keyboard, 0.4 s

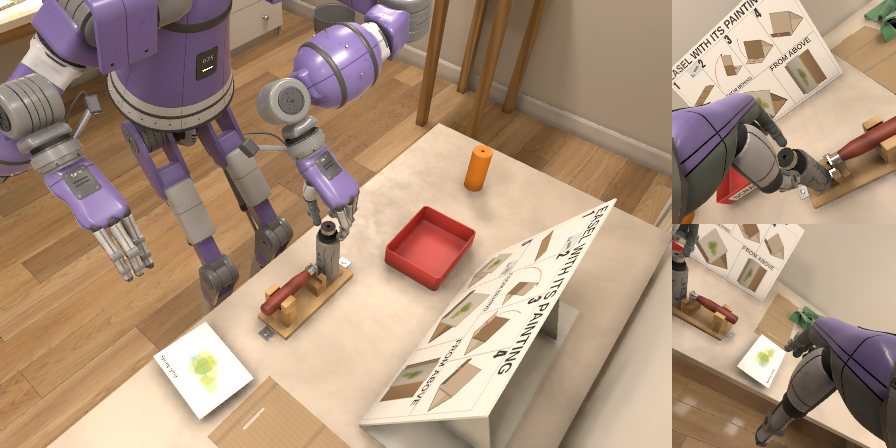R -305 594 506, 0 100 0, 72 0 -69, 96, tips 15 -12 123, 21 106 124, 4 106 125, -13 107 122. L 1 656 598, 0 100 1, -78 0 63, 22, tips 15 -21 124, 15 -73 125, 6 -43 73, -10 -40 65. Base. Camera 803, 1 74 68, 100 -2 0

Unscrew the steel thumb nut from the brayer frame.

L> w1 e43 x1
